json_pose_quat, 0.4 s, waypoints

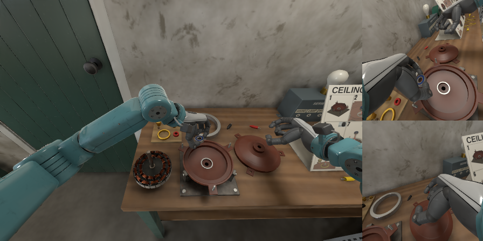R 508 -283 138, 44 62 -65, 82 -58 0, 27, tips 16 18 106, 16 76 108, 6 44 74. L 489 -69 110, -22 -26 -94, -76 65 0, 14, tips 18 -26 107, 17 -66 108, 6 -44 65. Base. Head 0 43. Camera 198 0 477, 73 0 -68, 0 -100 0
{"right": {"position": [0.508, -0.283, 0.138], "rotation": [0.193, -0.805, -0.418, -0.374], "gripper": 0.027, "thumb": [0.016, 0.018, 0.106], "index": [0.016, 0.076, 0.108], "middle": [0.006, 0.044, 0.074]}, "left": {"position": [0.489, -0.069, 0.110], "rotation": [0.158, 0.412, -0.894, 0.074], "gripper": 0.014, "thumb": [0.018, -0.026, 0.107], "index": [0.017, -0.066, 0.108], "middle": [0.006, -0.044, 0.065]}, "base": [0.000, 0.000, 0.000], "head": [-0.002, 0.750]}

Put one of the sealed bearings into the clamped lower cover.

{"right": {"position": [0.508, -0.283, 0.137], "thumb": [0.016, 0.018, 0.107], "middle": [0.006, 0.043, 0.074]}, "left": {"position": [0.451, -0.094, 0.053], "rotation": [0.165, 0.346, -0.922, 0.059], "gripper": 0.000, "thumb": [0.018, -0.029, 0.106], "index": [0.018, -0.061, 0.106]}, "head": [-0.003, 0.748]}
